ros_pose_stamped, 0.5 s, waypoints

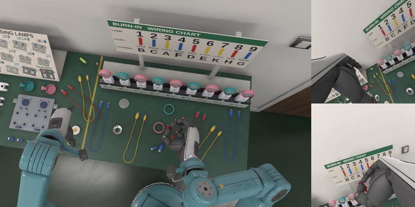R 476 -47 612, 58 58 -57, 71 -71 0, 2, tips 19 34 107, 18 57 108, 7 45 65. L 518 249 584, 0 0 -100, -100 0 0, 72, tips 15 12 123, 16 -106 124, 6 -44 75. Base. Camera 367 9 1357, 24 -3 -97, -12 -99 1
right_pose: {position: {x: 0.4765, y: -0.0468, z: 0.6121}, orientation: {x: -0.819, y: -0.339, z: -0.428, w: 0.179}}
right_gripper: {position: 0.0016}
right_thumb: {thumb_x: 0.0187, thumb_y: 0.0339, thumb_z: 0.1070}
right_index: {index_x: 0.0185, index_y: 0.0565, index_z: 0.1080}
right_middle: {middle_x: 0.0069, middle_y: 0.0446, middle_z: 0.0654}
left_pose: {position: {x: 0.5177, y: 0.2494, z: 0.5844}, orientation: {x: -0.707, y: 0.707, z: 0.000, w: 0.000}}
left_gripper: {position: 0.0719}
left_thumb: {thumb_x: 0.0152, thumb_y: 0.0123, thumb_z: 0.1230}
left_index: {index_x: 0.0155, index_y: -0.1055, index_z: 0.1238}
left_middle: {middle_x: 0.0061, middle_y: -0.0437, middle_z: 0.0745}
base: {forward: 0.0000, left: 0.0000, turn_left: 0.000}

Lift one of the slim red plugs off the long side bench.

right_pose: {position: {x: 0.4764, y: -0.0467, z: 0.6120}, orientation: {x: -0.819, y: -0.339, z: -0.428, w: 0.178}}
right_gripper: {position: 0.0000}
right_thumb: {thumb_x: 0.0191, thumb_y: 0.0383, thumb_z: 0.1046}
right_index: {index_x: 0.0187, index_y: 0.0535, index_z: 0.1066}
right_middle: {middle_x: 0.0069, middle_y: 0.0446, middle_z: 0.0651}
left_gripper: {position: 0.0716}
left_thumb: {thumb_x: 0.0152, thumb_y: 0.0120, thumb_z: 0.1231}
left_index: {index_x: 0.0157, index_y: -0.1056, index_z: 0.1242}
left_middle: {middle_x: 0.0058, middle_y: -0.0434, middle_z: 0.0747}
